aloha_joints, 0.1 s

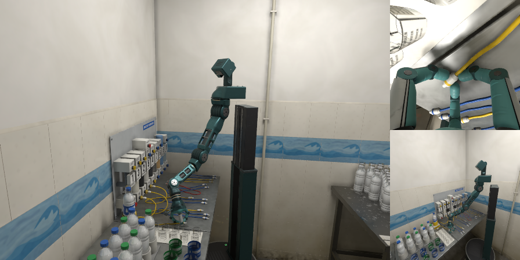R joints -31 29 38 47 -60 104, 405 294 1, -17 3 -98, -2 -100 -2, 18, tips 0 -20 137, 13 8 137, -15 8 137. Torso joints 827. Base. Camera 641 1611 849, -23 -95 -20, -97 23 1
[-0.539, 0.504, 0.671, 0.816, -1.042, 1.809, 0.12, 0.000, -0.020, 0.137, 0.013, 0.008, 0.137, -0.015, 0.008, 0.137, 0.827, 0.000, 0.000, 0.000]

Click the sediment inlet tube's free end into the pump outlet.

[-0.539, 0.504, 0.669, 0.818, -1.042, 1.808, 0.00, 0.000, -0.005, 0.127, -0.002, -0.001, 0.123, 0.003, -0.002, 0.122, 0.827, 0.000, 0.000, 0.000]
